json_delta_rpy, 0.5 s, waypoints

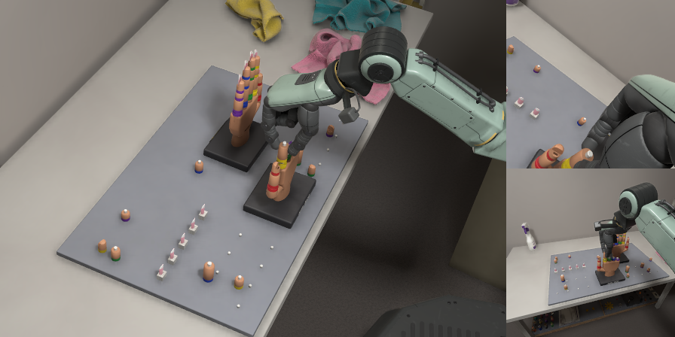R 527 11 176, 1 -1 -100, 96 -26 2, 4, tips 20 39 149, 21 71 150, 8 54 76, -14 52 67. Base. Camera 524 1120 1154, 3 -73 -69, -98 -14 10

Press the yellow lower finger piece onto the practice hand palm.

{"arm": {"position": {"x": -0.5, "y": -0.6, "z": -16.1}, "grip": 0.00, "thumb": {"thumb_x": 1.4, "thumb_y": 14.2, "thumb_z": -4.1}, "index": {"index_x": 2.2, "index_y": -13.6, "index_z": -4.6}, "middle": {"middle_x": 0.0, "middle_y": 0.0, "middle_z": -0.2}, "ring": {"ring_x": 0.0, "ring_y": -0.7, "ring_z": 0.4}}, "base": {"forward": -0.2, "left": 0.0, "turn_left": 0.0}}
